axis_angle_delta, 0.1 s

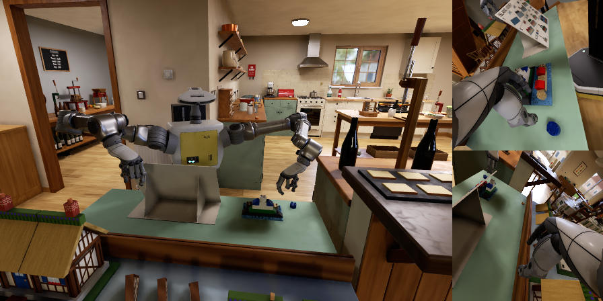R 463 -357 260, -2 -1 -100, 71 70 -2, 34, tips 13 16 134, 16 86 135, 7 47 80, -11 43 71. L 506 327 108, 0 0 -100, 0 100 0, 51, tips 13 -17 134, 26 -85 135, 7 -84 135, -11 -43 71. Base. Camera 1336 -342 637, -88 36 -30, 38 92 0

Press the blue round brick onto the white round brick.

right position: 0.0 0.0 -0.1; thumb: 0.0 0.0 0.0; index: 0.0 0.1 0.0; middle: 0.0 0.0 0.0; ring: 0.0 0.0 0.0
left position: -0.1 3.9 -3.2; rotation: -0.03 -0.02 1.00 12.7; gripper: 5.1; thumb: 0.0 0.0 0.0; index: 0.0 0.1 0.1; middle: 0.0 0.0 0.0; ring: 0.0 0.0 0.1
base: 0.0 0.0 0.0
